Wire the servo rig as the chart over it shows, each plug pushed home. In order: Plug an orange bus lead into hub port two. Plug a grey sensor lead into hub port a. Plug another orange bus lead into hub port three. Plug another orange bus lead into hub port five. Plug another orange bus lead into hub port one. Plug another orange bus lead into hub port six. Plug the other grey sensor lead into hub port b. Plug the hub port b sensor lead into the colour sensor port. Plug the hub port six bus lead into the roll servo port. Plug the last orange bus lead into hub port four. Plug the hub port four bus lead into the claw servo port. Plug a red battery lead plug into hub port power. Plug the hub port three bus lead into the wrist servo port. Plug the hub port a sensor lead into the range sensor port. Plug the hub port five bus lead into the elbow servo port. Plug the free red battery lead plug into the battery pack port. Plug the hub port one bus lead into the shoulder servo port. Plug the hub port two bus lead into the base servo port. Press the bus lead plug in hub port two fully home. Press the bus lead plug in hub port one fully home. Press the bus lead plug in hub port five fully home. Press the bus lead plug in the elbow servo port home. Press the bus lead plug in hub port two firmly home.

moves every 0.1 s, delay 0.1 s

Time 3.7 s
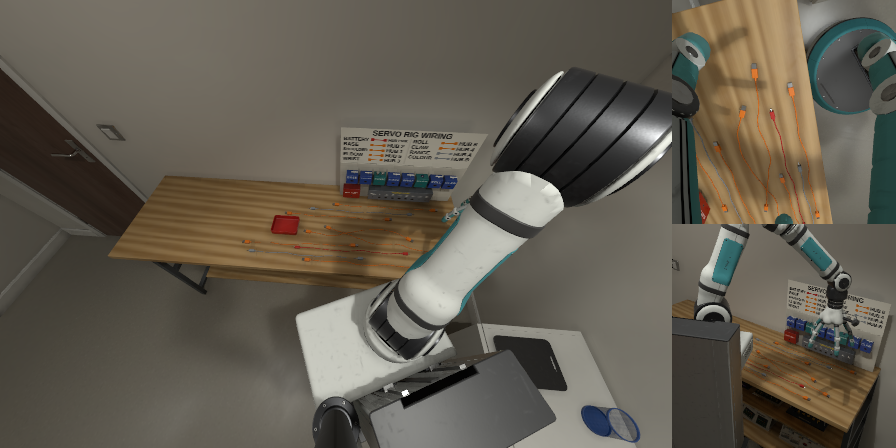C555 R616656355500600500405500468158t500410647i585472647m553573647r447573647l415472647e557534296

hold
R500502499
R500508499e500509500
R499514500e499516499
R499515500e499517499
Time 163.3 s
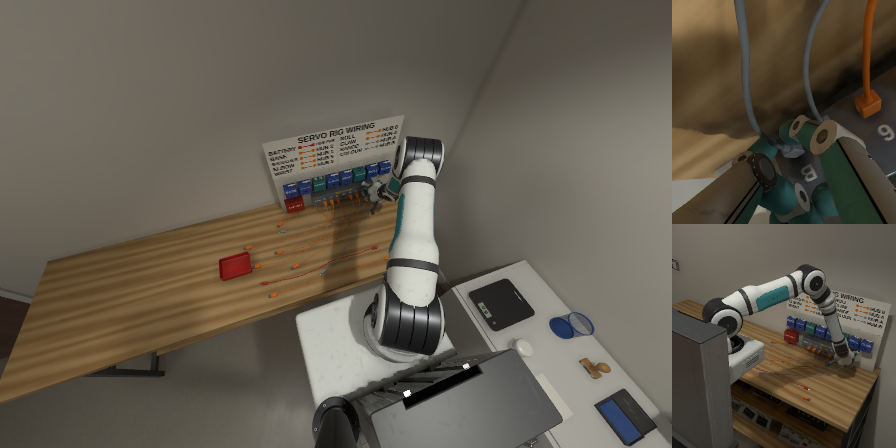C556 R549725451479576562476434572038t500528600i512492648m516522608r485520607l490492648e552592358

Ri503502499l493501501
Rl496501500
Rl498501499
R500497497i501500500l500501498
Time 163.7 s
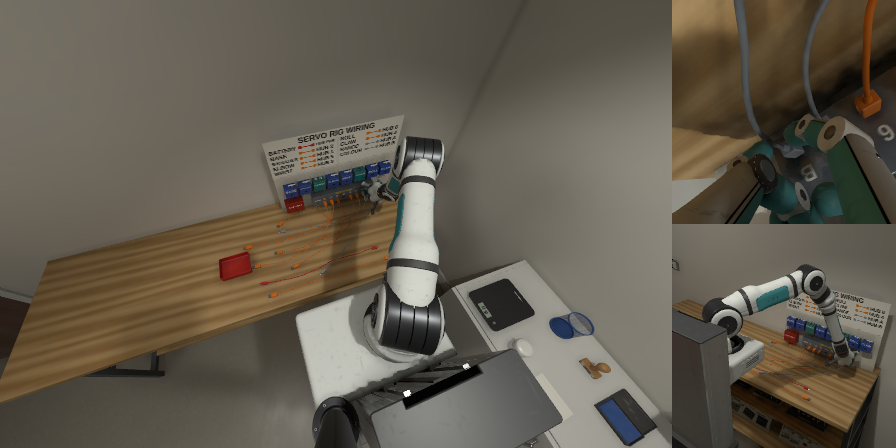C556 R549725451479576562476434572038t500528600i514495647m516522608r485520607l484494649e552592358

R501494494
R502488489500499500500
R503482482500498500500
R500479474500494500500
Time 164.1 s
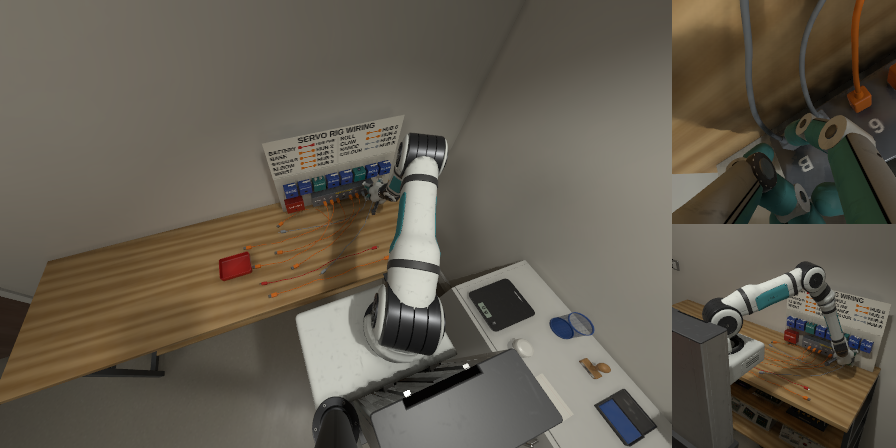C556 R549722448478576562475434571038t500528600i515494647m516522608r485520607l484495647e553589357

R493479466500488500500
R485485459500481500500
R478492454500475500500
R473498452500470500500
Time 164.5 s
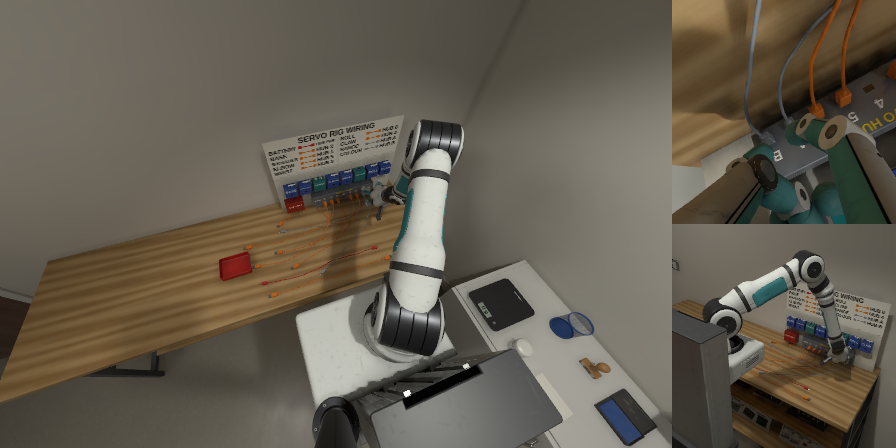C556 R545715433466575556461434564038t500528600i515494647m516522608r485520607l484495647e555578352

R469500451499468501500
R468501450499468501500
R468502450499467500500
R468501450500467500500
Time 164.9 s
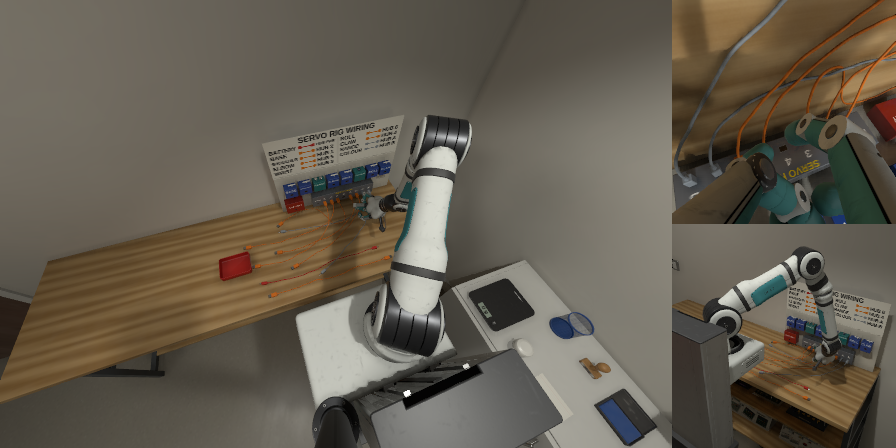C556 R531715412445576536436435541038t500528600i515494647m516522608r485520607l484495647e556574350

R468501451500467501500
R467501450499467501500
R467501451499467500500
R466501451500468500500
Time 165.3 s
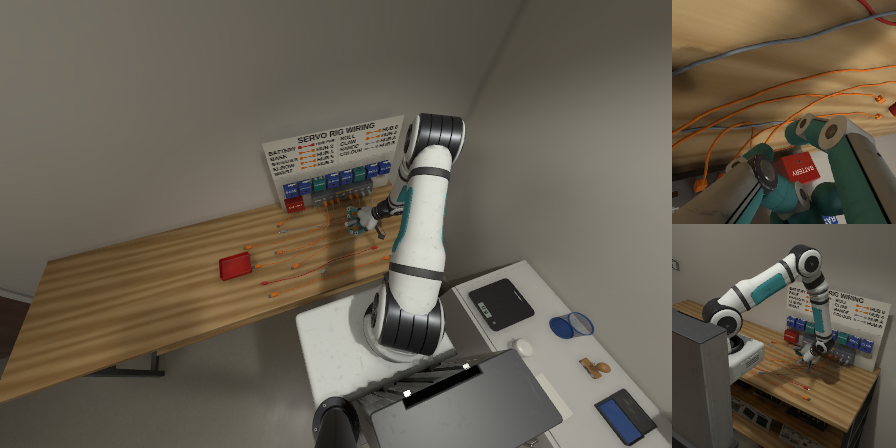C556 R518715391435576507425435507038t500528600i515494647m516522608r485520607l484495647e552573350

R466502451500468500500
R466502451499467500500
R466501451499467500500
R467502453499469500500
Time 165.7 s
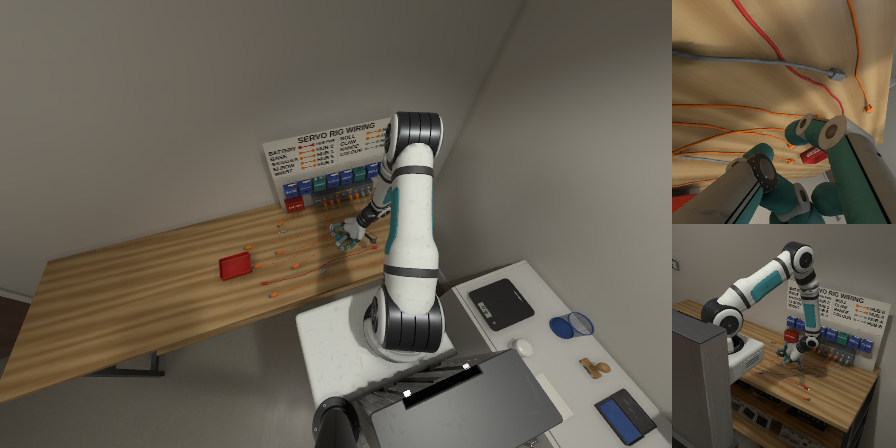C556 R503716370439576476429435472038t500528600i515494647m516522608r485520607l484495647e542572351

R469503455500471501500
R474506462500475501500
R481509471499481500500
R488509481499489500500
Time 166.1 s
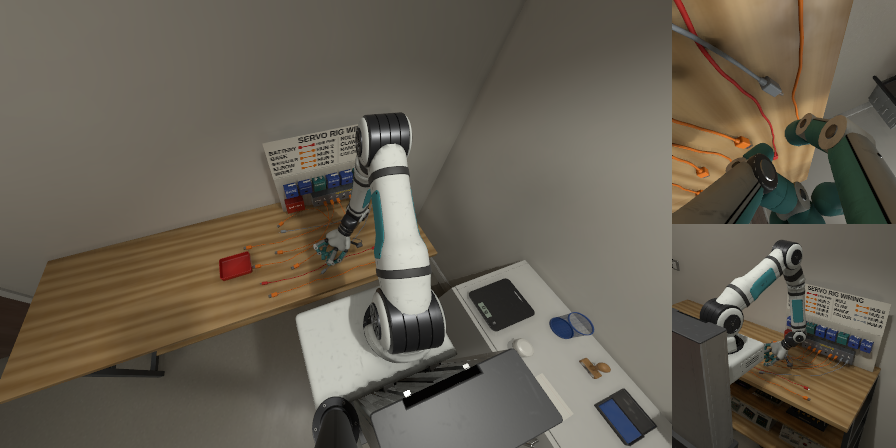C556 R492718352453576454446435447038t500528600i515494647m516522608r485520607l484495647e527573351

R495508491500495500500
R499506497
R501502499
hold
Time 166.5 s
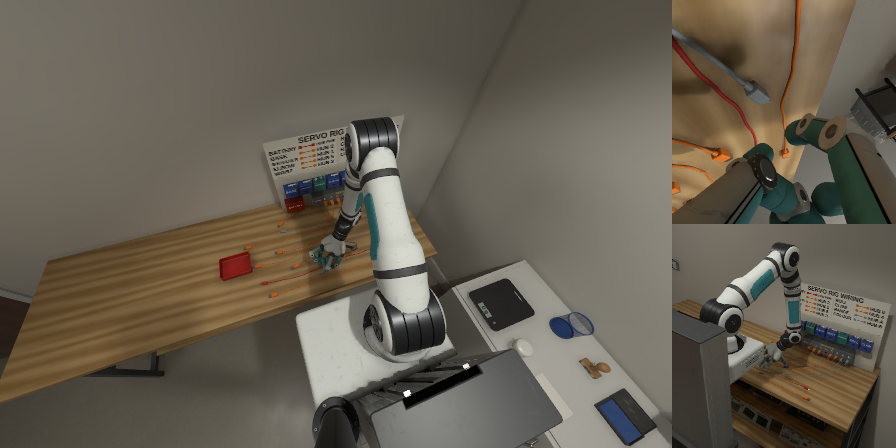C556 R489722348457576451450434443038t500528600i515494647m516522608r485520607l484495647e522576352

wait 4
R501499500
hold
hold
hold
R501503500
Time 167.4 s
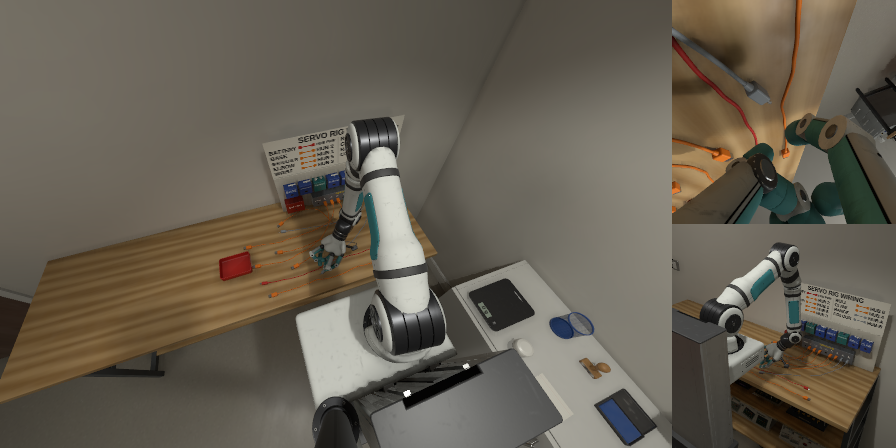C556 R489722348457576451450434444038t500528600i515494647m516522608r485520607l484495647e522576352

R502507500500501500500
R502511500500503500500
R503514501500503500500
R503516501501503501500
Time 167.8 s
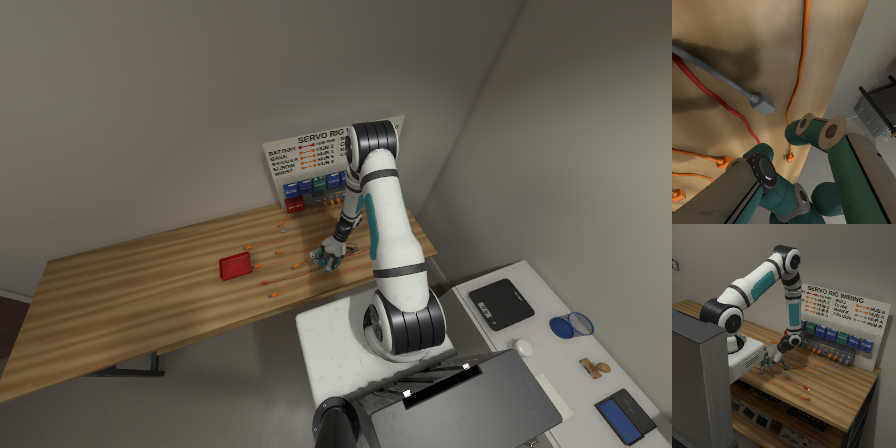C556 R490725349456575452448434445038t500528600i515494647m516522608r485520607l484495647e522579354

R502516500
R501514499500502500500
R501511499
R501507500
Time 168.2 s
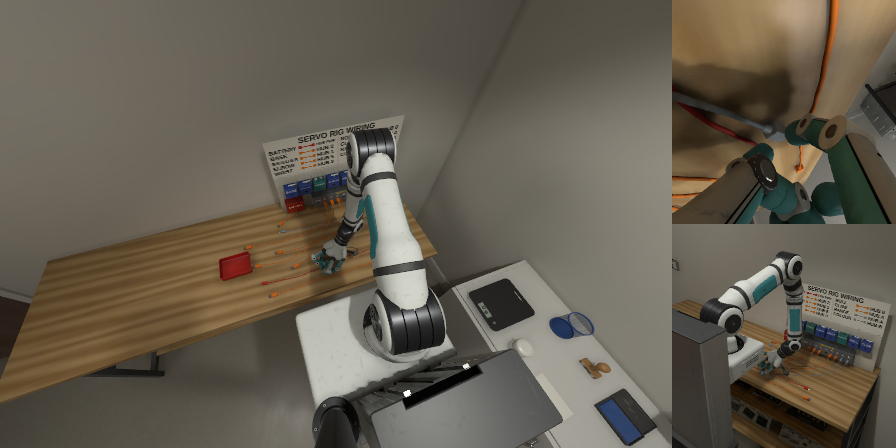C556 R490732349454575453447434447038t500528600i515494647m516522608r485520607l484495647e523585356

R501504500
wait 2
Ri501500500l501500500
hold
Ri494502500
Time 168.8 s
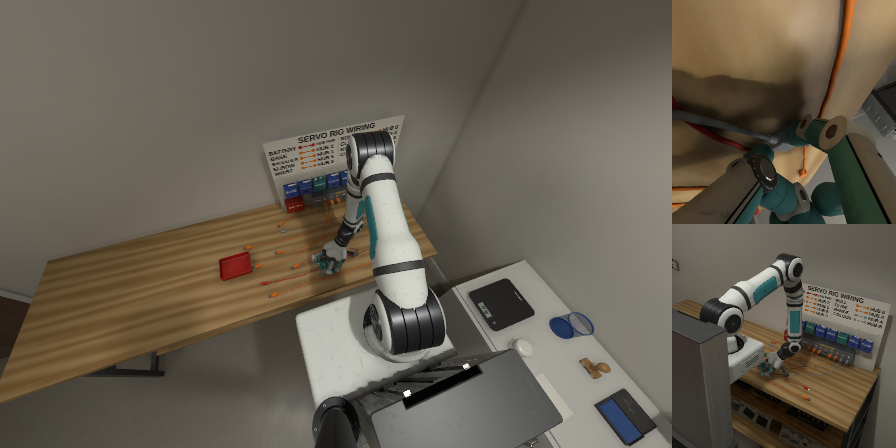C556 R490734349454575453447434446038t500528600i515495646m516522608r485520607l485495647e523587357

Ri489504495l506501500
Ri488504493l512503494
Ri488504492l512503493
Ri487502492l512503493
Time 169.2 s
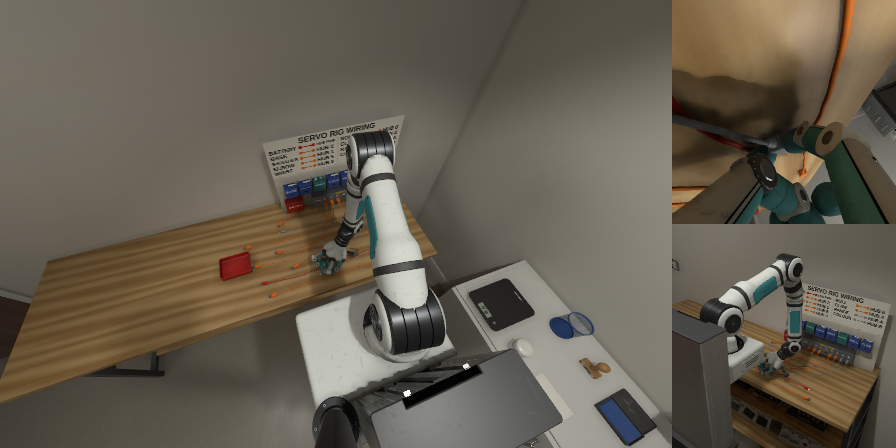C556 R490734349454575453447434446038t500528600i510499645m516522608r485520607l487497647e523587357

Ri487500492
hold
Ri488499493l512501494
hold
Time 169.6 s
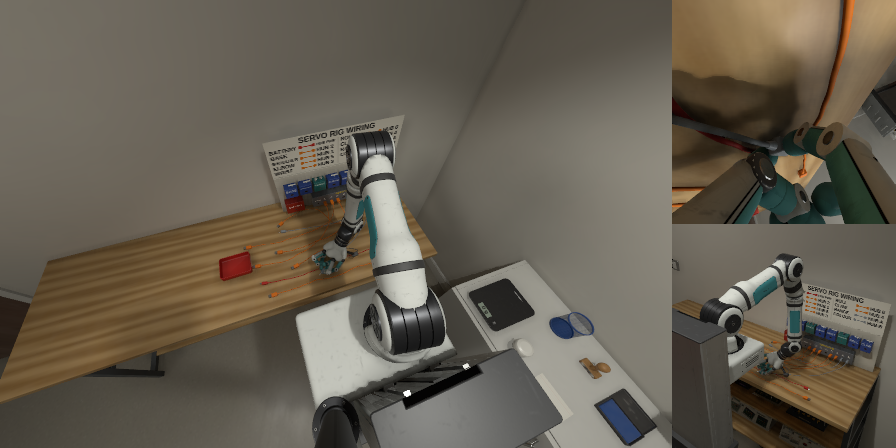C556 R490734349454575453447434446038t500528600i509499644m516522608r485520607l486498647e523587357

Rl513501493
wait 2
R500496499
R500491499
R501482499
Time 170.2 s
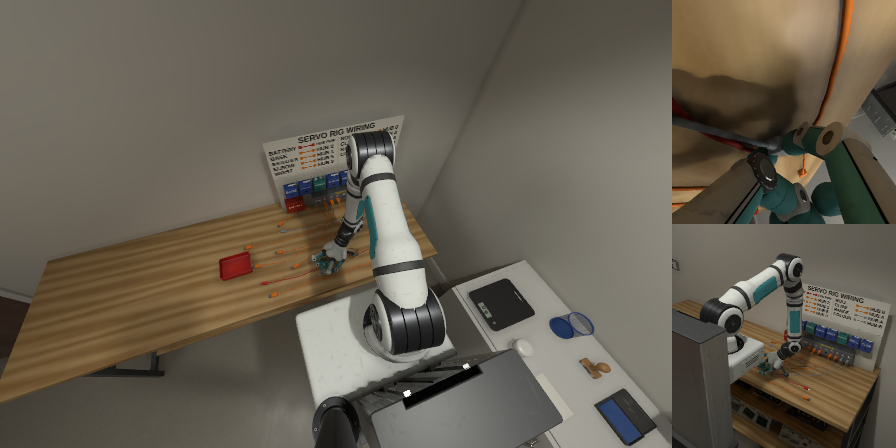C556 R490733349454575453447434446038t500528600i509499644m516522608r485520607l486497647e523586357

R502473501
R505465506500504500500
R508461512500509500500
R514462520500516500500
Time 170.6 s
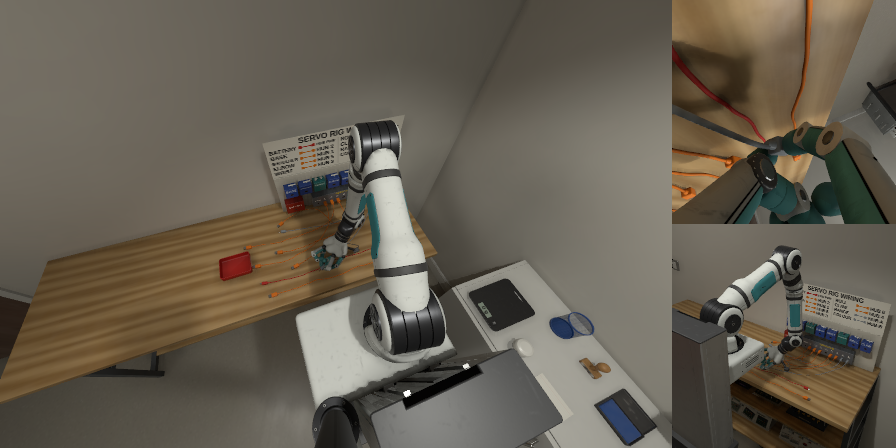C556 R491723350453576455446435447038t500528600i509499644m516522608r485520607l486497647e525577353

R520465529500522500500
R524467536499527501500
R526469541500530501500
R526471542500532500500
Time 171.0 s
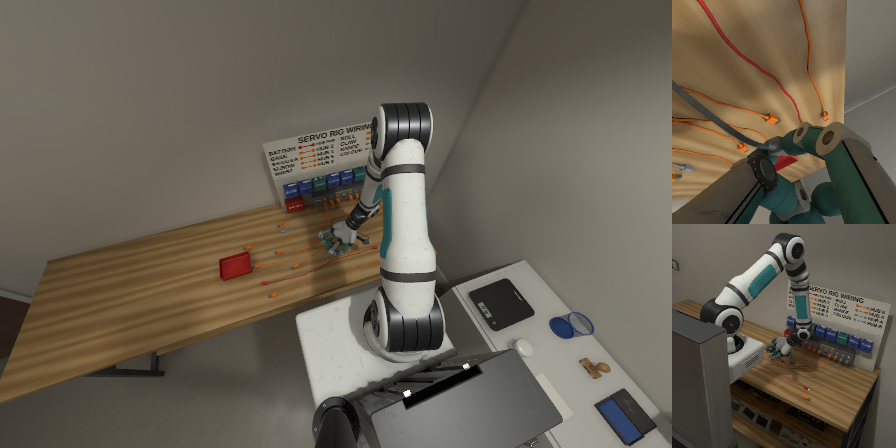C556 R498708363441576471432435466038t500528600i509499644m516522608r485520607l486497647e535564346

R526472542500532500500
R526473543500532500500
R526476543500532500500
R526482544500532500500
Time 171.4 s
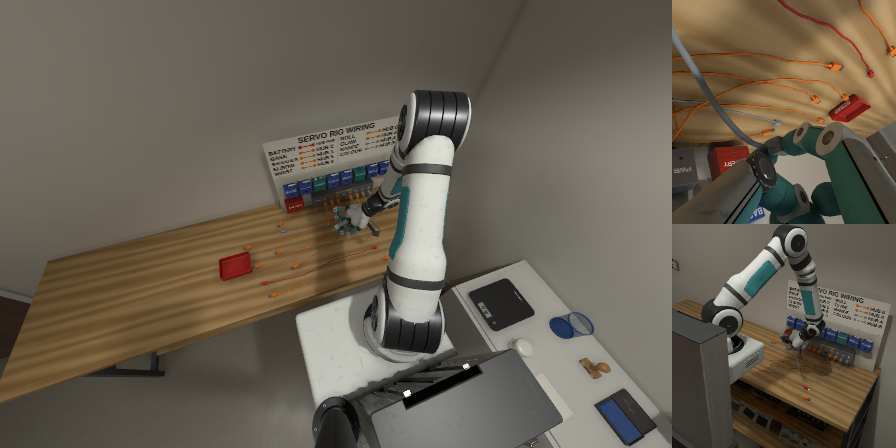C556 R508696382435576501424435501038t500528600i509499644m516522608r485520607l486497647e544556339

R526488545501532500500
R526495547501532500500
R527501548501533500500
R527505549500533500500
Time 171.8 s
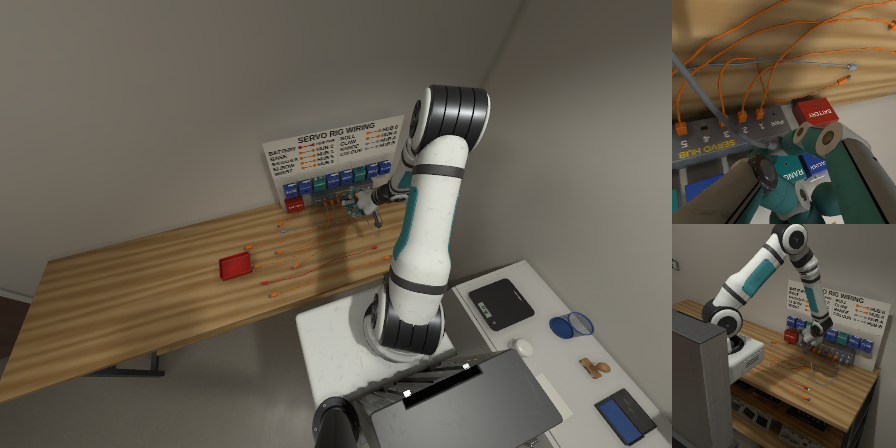C555 R520691403442575531434434536038t500528600i509499644m516522608r485520607l486497647e548554336

R526506548500532500500
R524507548501531499500
R521508547501529499500
R515510542500523499500
